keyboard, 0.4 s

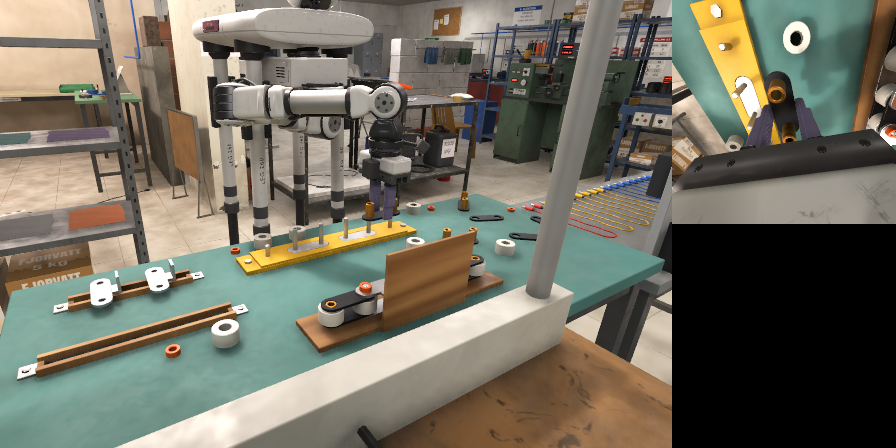R 100 302 810, 0 100 0, 55 0 -84, 32. Base. Camera 399, 1 38 92, 100 -2 0

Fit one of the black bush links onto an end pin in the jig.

> d7 f3 w68 e2 x32
